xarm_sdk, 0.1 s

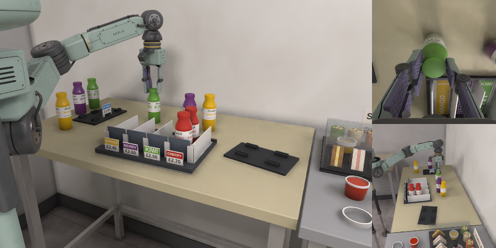R 798 -6 988, 0 0 -100, 4 -100 0, 34. Base. Camera -127 -595 1241, 85 41 -34, 44 -90 1
arm.set_servo_cartesian([797.7, -6.4, 988.5, -179.8, -0.1, 2.5])
arm.set_gripper_position(243)
base.move(0.0, 0.0, 0.0)

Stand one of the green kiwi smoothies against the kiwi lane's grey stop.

arm.set_servo_cartesian([794.9, -10.2, 1006.3, -179.9, -0.2, 2.5])
arm.set_gripper_position(202)
base.move(0.0, -0.1, 0.0)
